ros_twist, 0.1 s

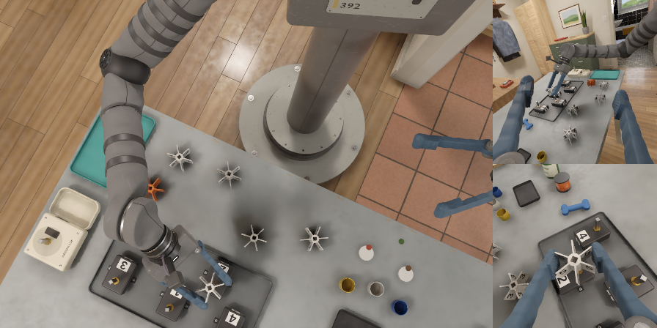R 629 -265 102, 50 56 -66, 75 -66 0, 51. L 394 98 309, 15 -98 -9, -91 -10 -41, 124. Camera 538 -205 1023, -19 -1 -98, -8 100 0

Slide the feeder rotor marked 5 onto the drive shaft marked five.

right_twist: {linear: {x: -0.049, y: -0.141, z: 0.008}, angular: {x: -0.01, y: -0.01, z: -0.54}}
right_gripper: {position: 0.040}
left_twist: {linear: {x: 0.000, y: 0.000, z: 0.000}, angular: {x: 0.00, y: 0.00, z: 0.00}}
left_gripper: {position: 0.124}
